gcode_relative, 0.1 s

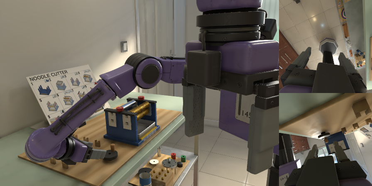R 494 -346 77, -76 -43 -49, 42 -90 15, 55. L 462 158 317, 0 0 -100, 0 -100 0, 94. Base. Camera 673 349 456, -44 -86 -26, -89 46 -4

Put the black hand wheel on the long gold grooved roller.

T1 G91 G1 X-3.9 Y-2.4 Z-3.6 A0.6 B0.5 C0.3 S54.7
